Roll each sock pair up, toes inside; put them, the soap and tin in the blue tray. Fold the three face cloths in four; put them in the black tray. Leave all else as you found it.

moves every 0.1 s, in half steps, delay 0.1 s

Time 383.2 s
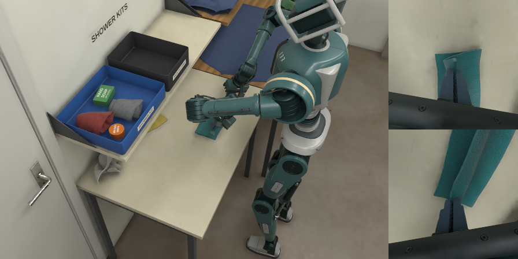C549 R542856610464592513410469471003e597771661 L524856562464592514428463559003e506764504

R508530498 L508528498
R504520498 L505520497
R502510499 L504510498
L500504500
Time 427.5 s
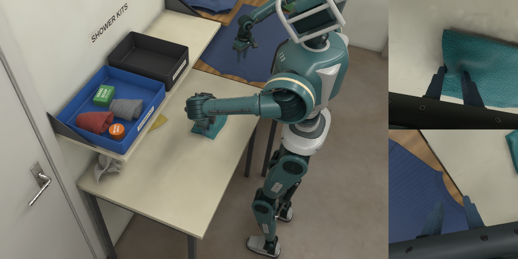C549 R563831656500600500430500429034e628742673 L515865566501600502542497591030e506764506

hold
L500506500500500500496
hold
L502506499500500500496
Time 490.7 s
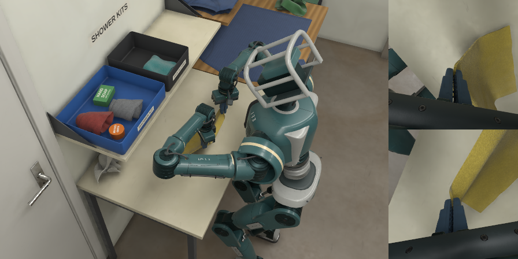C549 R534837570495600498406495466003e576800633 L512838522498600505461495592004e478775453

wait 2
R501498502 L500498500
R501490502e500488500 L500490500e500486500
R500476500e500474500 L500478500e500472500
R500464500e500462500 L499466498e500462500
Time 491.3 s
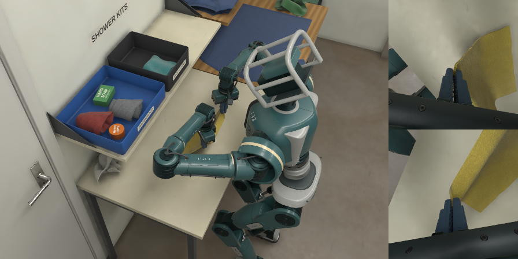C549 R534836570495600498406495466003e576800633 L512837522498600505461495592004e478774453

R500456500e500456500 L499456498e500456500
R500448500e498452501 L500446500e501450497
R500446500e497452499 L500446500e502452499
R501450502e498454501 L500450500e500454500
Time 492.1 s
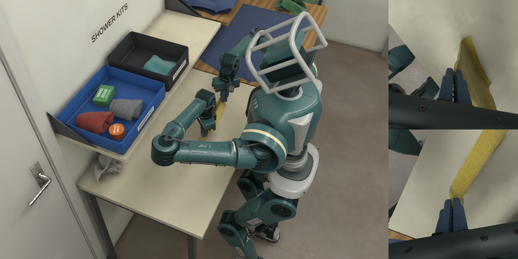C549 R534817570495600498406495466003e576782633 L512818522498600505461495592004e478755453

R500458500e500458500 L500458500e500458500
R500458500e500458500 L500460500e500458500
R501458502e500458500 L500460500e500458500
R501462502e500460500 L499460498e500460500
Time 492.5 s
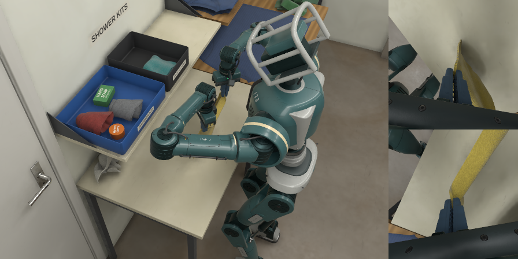C549 R534809570495600498406495466003e576773633 L512809522498600505461495592004e478747453

R500464500e500462500 L499462498e500462500
R500462500e500460500 L500462500e500460500
R500462500e500462500 L502464499e500462500
R501470502e503466501 L500472500e500466500
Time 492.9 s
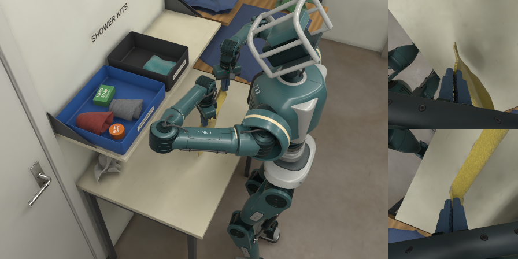C549 R534801570495600498406495466003e576764633 L512801522498600505461495592004e478738453

R500484500e504476500 L499482498e498476501
Re502490499
R500500500
hold
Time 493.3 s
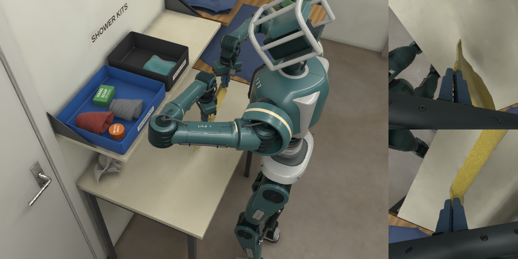C549 R534797570495600498406495466003e576759633 L512797522498600505461495592004e478733453

hold
hold
L500500500
hold
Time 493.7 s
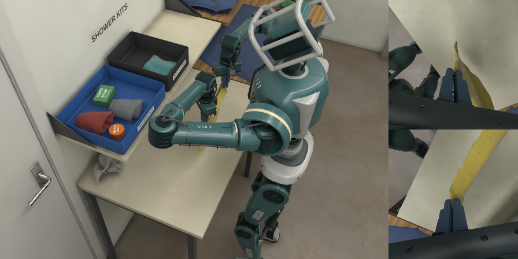C549 R534797570495600498406495466003e576760633 L512797522498600505461495592004e478734453

hold
hold
hold
hold
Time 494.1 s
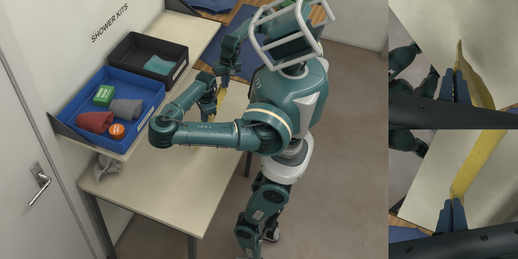C549 R534797570495600498406495466003e576760633 L512797522498600505461495592004e478734453

hold
hold
hold
R491502504501500502500 L491502504501498502500
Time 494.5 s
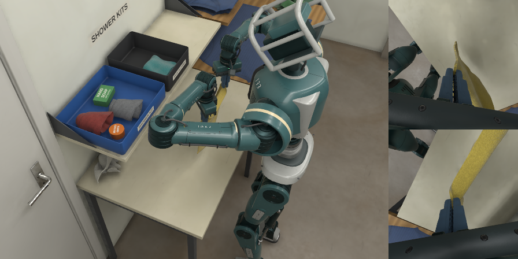C549 R534797570495600498406495466003e576760633 L512797522498600505461495592004e478734453

R478504510503500505500 L478504510503498505500
R466508516503500507500 L466506516504500509500
R458512519506500508500 L459510521504500509500
R460520519506500508500 L461520520503500507500
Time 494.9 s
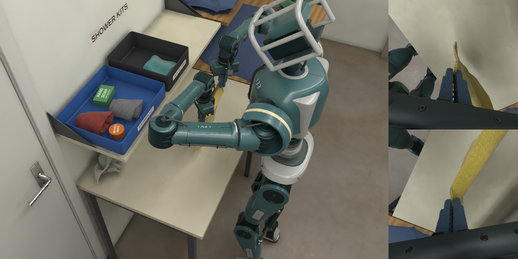C549 R530798572492600499406492466003e576760632 L508798524495600507461492592004e478734453

R467530515 L470530516503500505500
R480540509 L482540508
R489544505498500501500 L489544505500500500500
R500546500497500499500 L502548499498500496500
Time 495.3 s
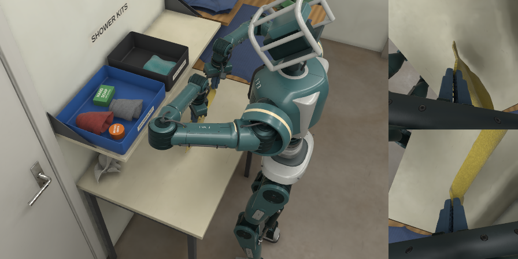C549 R523804575489599502407490465003e576762632 L501804527491599508461489591004e478737454

R509548496498500496500 L509548496498500496500
R516548492497500495500 L516548492498500496500
R518546492497500495500 L518546492498500496500e500520504
R518544492497500495500 L518546492497500495500
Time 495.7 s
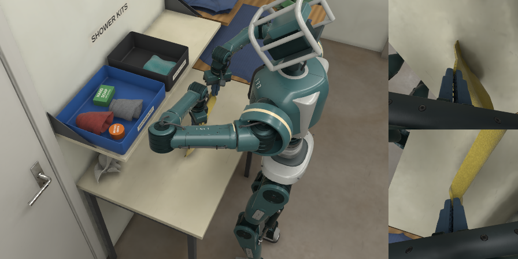C549 R524814575491600500406492466003e578767631 L502814527494600507461491592004e477744455

R518546492497500495500 L520546491497500495500
R518546492497500495500 L520544491497500495500
R522544490497500495500 L522544490497500493500
R524544489497500495500 L524544489497498493500
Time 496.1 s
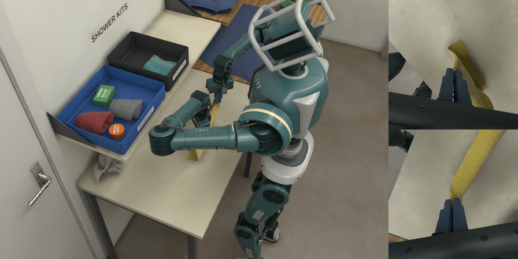C549 R528824573495600498406495466003e580771630 L506824525498600505461494592004e478749457

R524544489497500493500 L524544489497498495500
R522544490497500495500 L521544488497500495500
R520542491497498495500 L522542490497500495500
R518534492 L518534492498500496500
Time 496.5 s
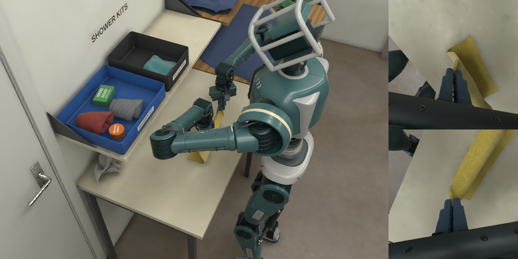C549 R533834571499600496406498466003e583775629 L511834523502600503460498592004e478755457

R513524494499500498500 L513524494
R507512497 L507512497
hold
hold
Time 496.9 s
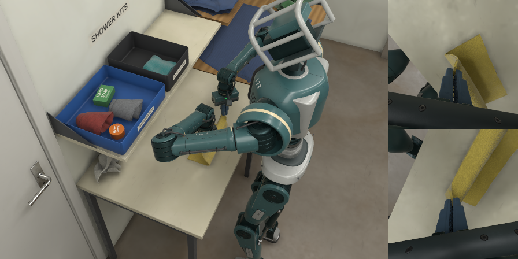C549 R536839569501600496406499465003e584778629 L514839521504600502460500592004e479759458

hold
hold
hold
hold
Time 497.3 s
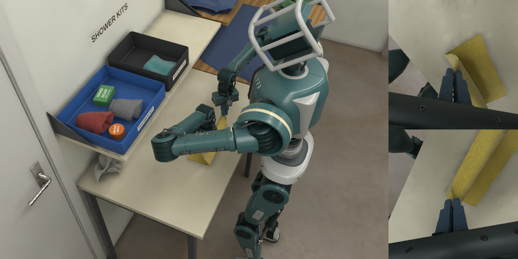C549 R536839569501600496406499465003e584778629 L514839521504600502460499592004e479759458

R504506498 L504506498
R509512496 L509512496
R510518493 L512516497
R505518496 L506518499
R490516502498500496500 L494518505498500496500
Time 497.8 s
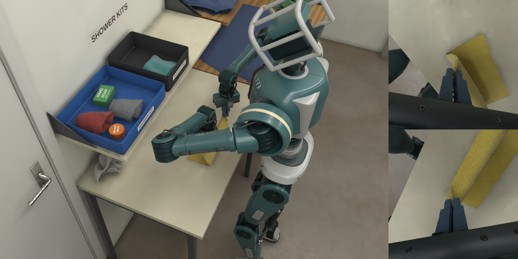C549 R537841569501600496406499465003e585779628 L515841521504600502460499592004e479760458

R478514510497500495500 L480514509497500493500
R471512513497500493500 L473512513497500493500
R471514513497500495500 L473514513497500495500
R471518513497500495500 L475518514497500495500
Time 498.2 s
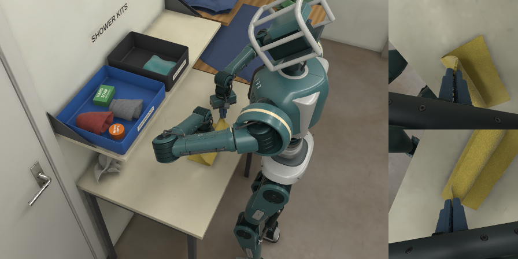C549 R535844570504600495406502465003e583779627 L513844522507600501460502592004e480762459

R473520513497500495500 L477520513497500495500
R473520513497500495500 L477522513497500495500
R475520512497500495500 L476522511497500495500
R477524513497500495500 L476522511497500495500
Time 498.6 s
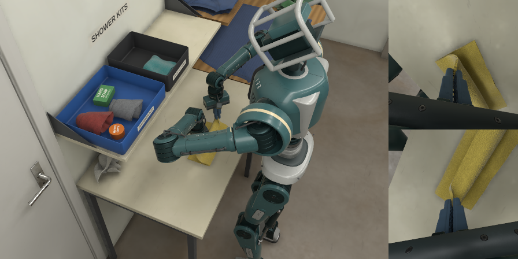C549 R528849573509599492406506465003e579780625 L507849525512599498461506592004e480764461

R478526510497500495500 L480524509497500495500
R482528508497500495500 L484528508497500495500
R485530507497500495500 L484532508497500495500e506512517
R487532506497500495500 L485532507497500495500
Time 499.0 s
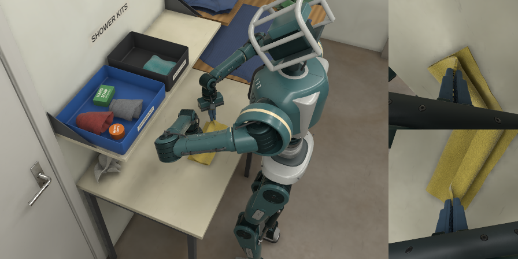C549 R523854575513599490407509465003e576782623 L503854527516599497461509592004e481767463

R487532506497500495500 L489532505497500495500
R491526504 L493526503498500496500
R496520502499500498500 L495518503498500496500
R498510501 L498510501
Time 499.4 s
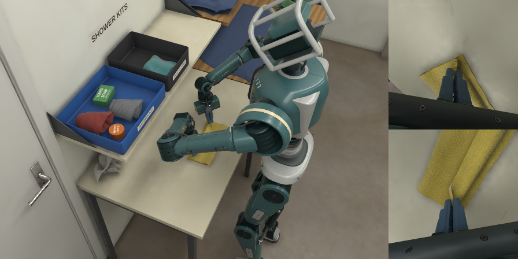C549 R521860576517598488407512465003e573784620 L500860528519598495461512591004e483770466

R500504500
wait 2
L500500500
R500498500
R504492498 L504494498
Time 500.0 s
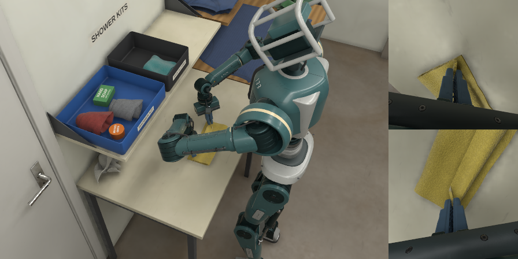C549 R521862576517598488407512465003e573785620 L500862528521598495462513591004e483771467

R509484496 L509486496501500502500
R516476492501500502500 L516476492502500504500
R522470490 L522468490501500506500
R525466488502502504500 L525466488
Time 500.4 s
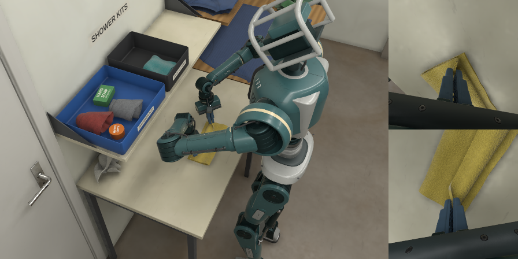C549 R523859575516598488407511465003e574784621 L502859528519598495461512592004e482769465

R527468487502502504500 L527470487502500504500
R531474486502500504500 L529474487503500505500
R533478485503500505500 L531478486503500505500
R534478484504500505500 L534480484503500505500
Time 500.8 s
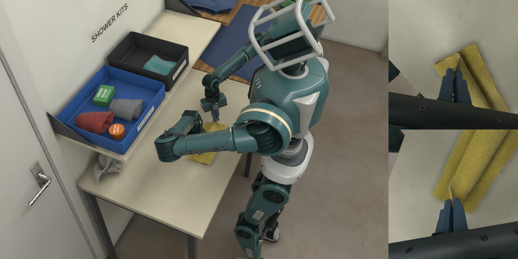C549 R528853573513599489406509466003e578782624 L507853525516599496461510592004e481765462

R533480485503500505500 L534480484503500505500
R527484487502500504500 L527484487503500505500
R520490491501500502500 L518488492
R509494496 L509494496
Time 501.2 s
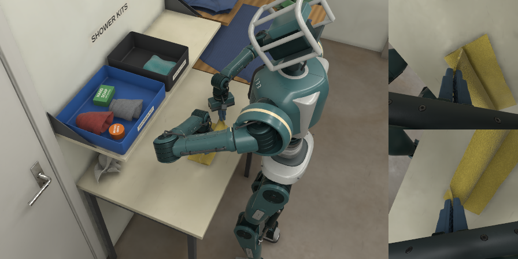C549 R535848569509599491406505466003e583781626 L514848522511599499461505592004e480764460

R504498498
hold
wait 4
L502502499
hold
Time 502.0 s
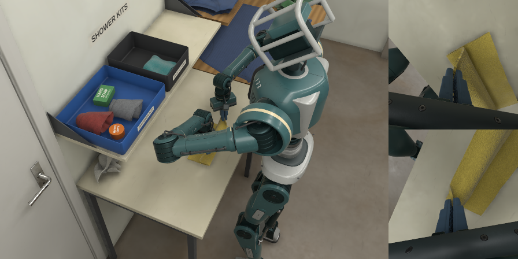C549 R536847569509599492406505466003e583780627 L516848522511599499461505592004e480763460

hold
hold
L498500501
R495504503 L495504503
R489510505499500498500 L489508505499500498500
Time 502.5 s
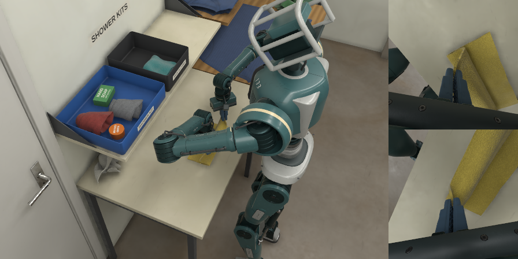C549 R536847569509599492406505466003e583780627 L516848522511599499461505592004e480764460

R482516508498500496500 L482514508497500495500
R476520511497498495500 L475516512497500493500
R475522512497498493500 L475520512497500493500
R475522512497500493500 L476522511497500493500
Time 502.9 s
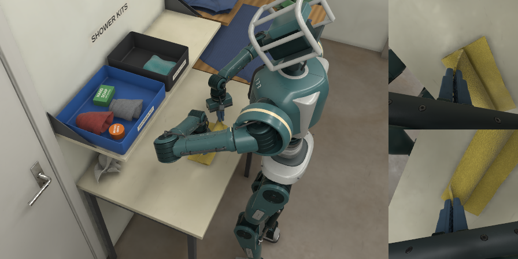C549 R532851571512599490407508465003e581781625 L511851524515599497461508592004e480765461

R478524510497500493500 L478526510497500493500
R479528507497500493500 L481528511497500493500
R483530506496500491500 L485530509496500491500
R485530505496500491500 L486528509496500491500
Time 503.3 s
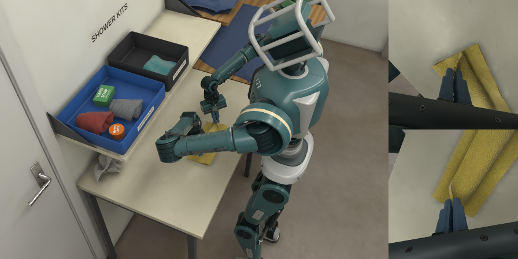C549 R528857573518598488407513465003e577783623 L507857526520598494462513591004e482768464

R488524503497500493500 L490524507497500493500
R495518503497500495500 L495518503497498495500
R498510501 L498510501
hold
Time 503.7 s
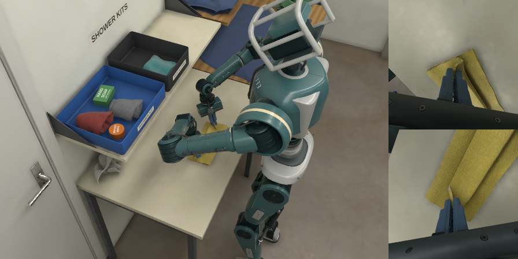C549 R526861573523596485408516465003e574785620 L505861527525596492462517591004e483771466

hold
hold
R502492499501500502500 L501492497
R504482500502500504500 L503482496502502504500
R508470498503500507500 L506472495503502505500
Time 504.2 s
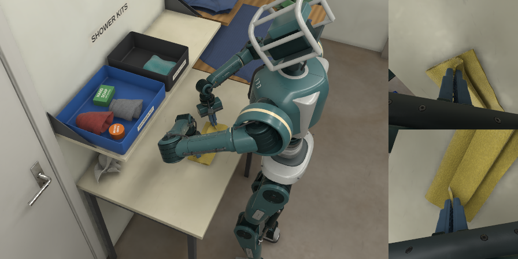C549 R526861573523596485408516465003e574785620 L505861527525596492462517591004e483771466

R510464498505500506500 L507464492502500508500
R512460497505500506500 L509460491502500508500
R514462496504500509500 L510462493504500509500
R517464494504500509500 L514464491504500509500e490470489
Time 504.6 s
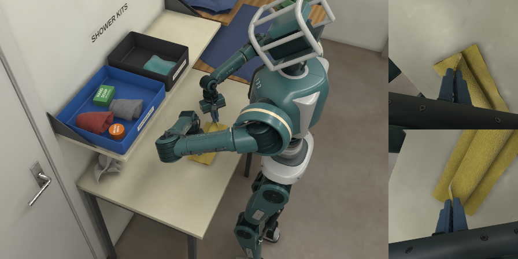C549 R528854573517598489407512465003e577782623 L507854525520598494462513591004e481767463

R521466493504500509500 L519466489504500509500
R523468492504500509500 L523468487504500509500
R526468490504500509500 L525470486504500509500
R525470488504500509500 L524470489505500511500
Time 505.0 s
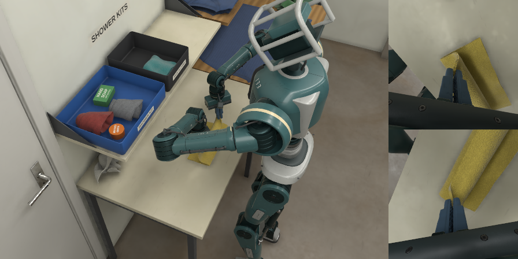C549 R532846571510599492406506466003e581779626 L511846523513599498461507592004e480761461

R526474490505500511500 L525472488505500511500
R531486486505500511500 L529486487504500509500
R534502484504500509500 L533500485503502507500
R533516485503500505500 L533514485503502507500
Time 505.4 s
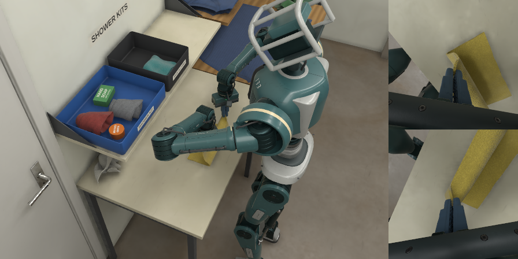C549 R538841569502600495406500466003e585778628 L516841521505600501460501592004e479759459

R527522487502500504500 L526522486503500505500
R518522492 L520524491
R511520495 L511520495
R504512498 L505512497
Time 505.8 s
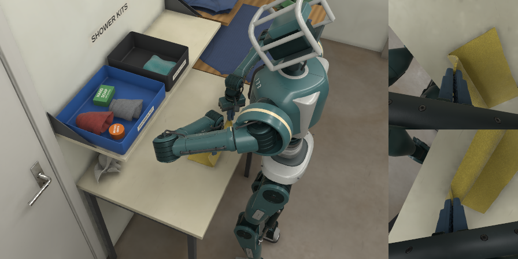C549 R543845566499600497406498466003e588780628 L522845518502600503461498592004e480763460

hold
R500500500
hold
hold
R495500503 L493500503499500498500
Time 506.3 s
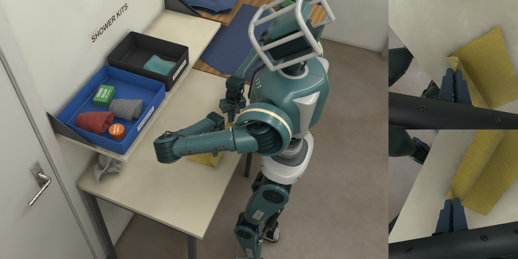C549 R544847566499600497406498466003e588781628 L523847518502600503461498592004e480764460

R487500506498500496500 L485500507498500496500
R478500510497500493500 L479500512497500495500
R473500513496500491500 L474500514496500491500
R470500512496500491500 L472500515495500489500
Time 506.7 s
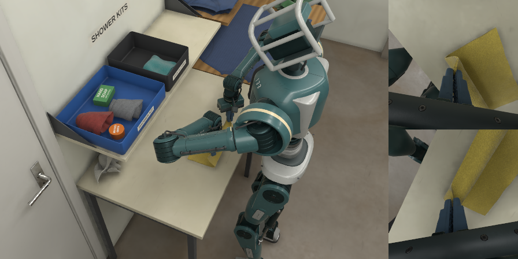C549 R542847567501600496406500466003e587780628 L520847519504600502461500592004e480763460

R470502512496500491500 L472502515496498491500
R473506513496500491500 L474506514496498491500
R475512512494500492500 L475512514496500491500
R476516511496500491500 L477518513498500490500
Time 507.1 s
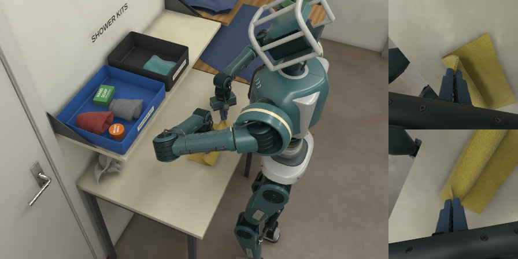C549 R536847569508599493406505466003e583780627 L515847522511599499460505592004e480762461

R476518511496500491500 L476520511496500491500
R476520509496500491500 L476520509497500493500
R476522511496500491500 L478520510497500493500
R479524507497500493500 L483524510496500491500
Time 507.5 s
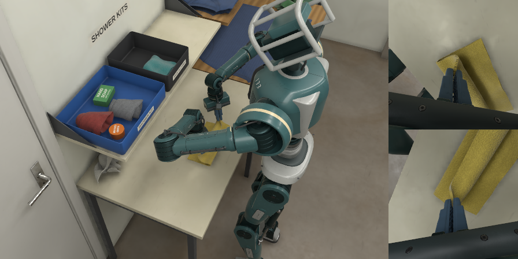C549 R531850572514598489407510465003e579781625 L510850524518598496461511591004e481764462

R483526506497500493500 L485528509496500491500
R486530504496500491500 L485530507496500491500
R489530505496500491500 L489528505496500491500
R491524504497500493500 L494524505497500493500
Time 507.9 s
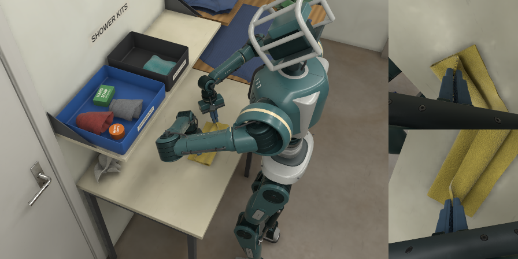C549 R527857573522597486408516465003e575783622 L506857526525597493462517591003e482768465

R493516503497500495500 L495518503497500495500
R496510502 L496510502
hold
hold
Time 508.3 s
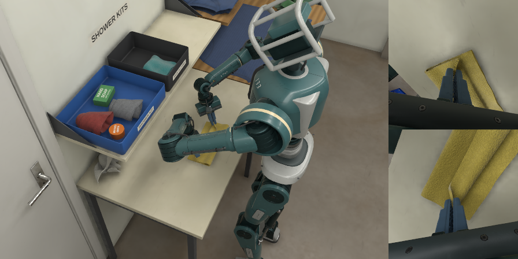C549 R525861574526595484408519465003e573785619 L504861527529595491463520591003e483771467

hold
R500500500500500500533 L500500500500500500532
hold
hold
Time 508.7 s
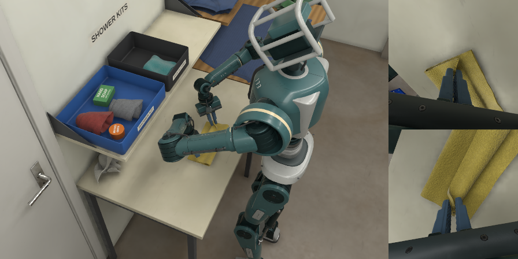C549 R525861574525595484408518465014e573785619 L504861527529595491463520591009e483771467

hold
hold
hold
hold
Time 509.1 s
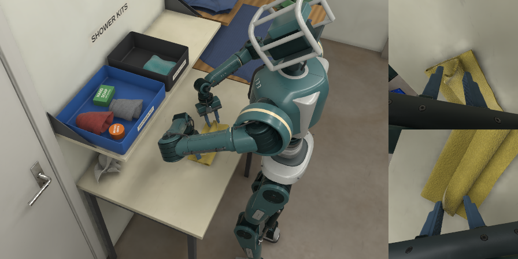C549 R525861574525595484408519465036e573785619 L504861527529595491463520591035e483771467

hold
R495494503 L494494501
R490488507 L487488501
R486480513501500502500 L478480501502500504500
R484476518503500505500 L475476498503500507500
R486474522506500513500 L475472494506500513500
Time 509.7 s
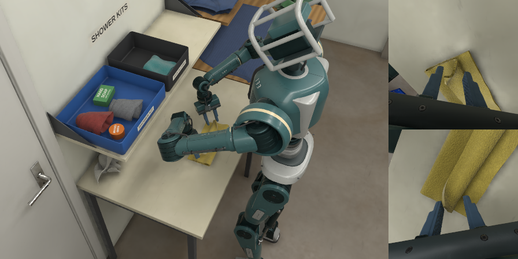C549 R523858575525595484408518465036e572784620 L502858527528596491463519591035e483770466

R490476522510500517500 L475474489507500519500e486464480
R494480516508500518500 L480478490507500519500
R496486511507500515500 L485484492506500513500
hold
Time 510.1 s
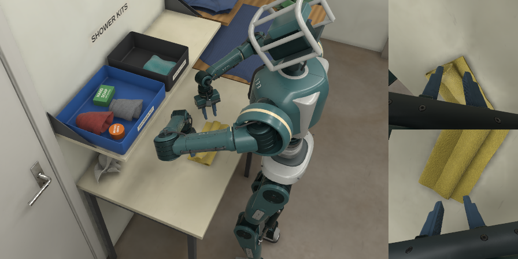C549 R521853580514598489407510465036e575781624 L497853526517599496461511592035e480763462

R499498503 L497498499501500502500
hold
hold
hold
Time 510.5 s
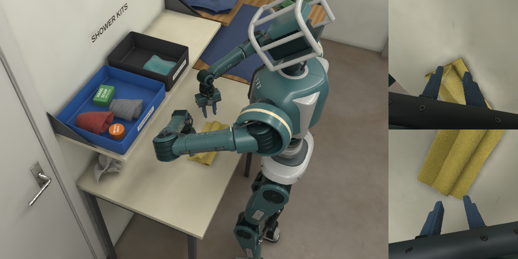C549 R521852581511599491406507465036e576780624 L496852525514599497461508592035e480762461

R502500490501494502540 L495498489501502502500
R504500480503486505540 L490494478501506506500
R505500469503478507540 L485490467502508508500
R508500461504472509540 L480486461502510510500
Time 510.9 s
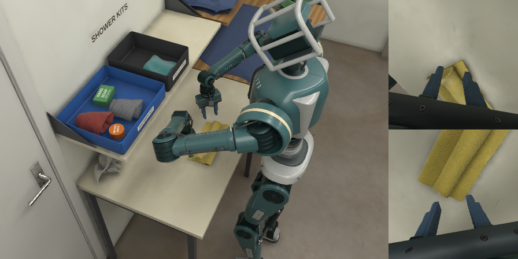C549 R521852579510599492408506461051e576780624 L495851523512599497463507592035e480761459

R509500458505468511540 L477486456502512510500
R511500457505468511540 L476486454502512510500
R508500456504468509532 L476484454502512510500
R509502452504468509500 L478484453501512513500
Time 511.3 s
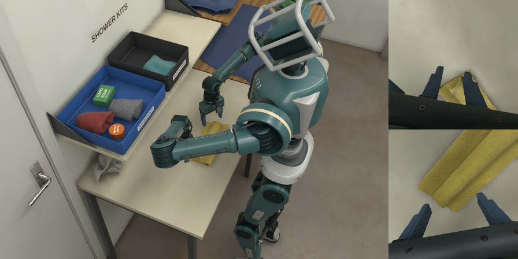C549 R523852571505600497417502444083e574781622 L491849515505600498469503595035e479757450

R509508449503468505500 L477484451501514513500
R510512445502466504500 L476484449499516512500
R509516443501466502500 L476484447497516512500
R509518443500468500500 L477484447497516512500
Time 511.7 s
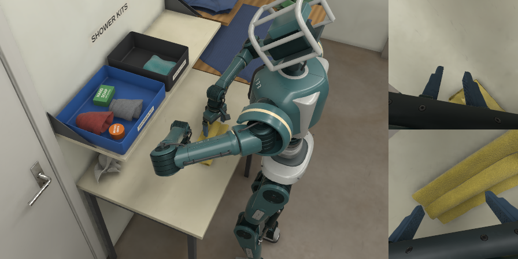C549 R525854561500600500433500426110e569784618 L486845505496600500478500598035e480753439

R508524446500470500500 L477484447498516514500
R506532451500472500500 L478484448497516512500e515480456
R503536468500482500500 L482488462498512510500e512484468
R501532484500490500500 L489492476499506507500e508488479
